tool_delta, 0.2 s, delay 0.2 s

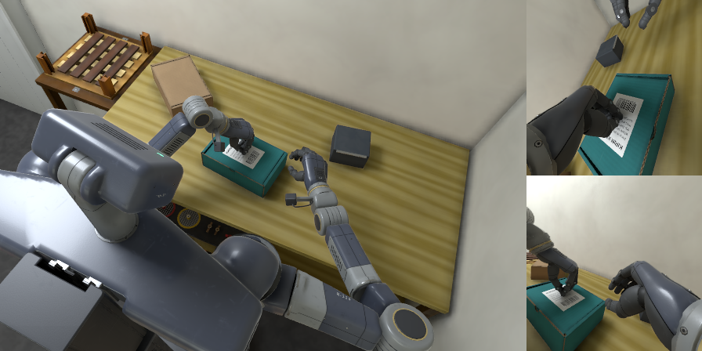R 143 879 594, -39 70 59, 20 -57 80, 17, tips 15 31 124, 21 63 125, 4 63 125, -13 63 122, -28 65 109. L -3 963 694, 5 100 2, -94 5 -34, 0, tips 14 -46 121, 24 -49 125, 4 -50 125, -12 -51 122, -28 -53 110. Base. Camera 1053, 6 85 53, 100 -7 0

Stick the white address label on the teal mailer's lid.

R500500499500500500501t500500500i501501501m500501500r500500500 L522481492t503486493i496510496m501504498r500500500l500500500 B500500500
